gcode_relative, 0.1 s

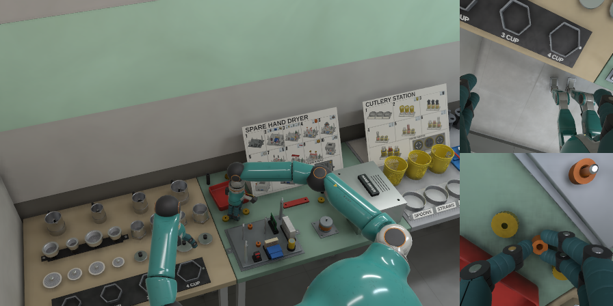R 634 -44 879, -1 0 -100, -49 87 0, 6, tips 0 -12 145, 12 13 147, -12 10 146. L 484 328 1085, 0 0 -100, 0 -100 0, 126, tips 0 75 145, 12 -74 147, -12 -74 147. Base. Camera -331 736 2346, 58 -45 -68, -62 -78 -1

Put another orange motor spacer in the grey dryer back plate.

T1 G91 G1 X-5.7 Y-1.7 Z13.9 A0.3 B-0.4 C1.0 S0.0
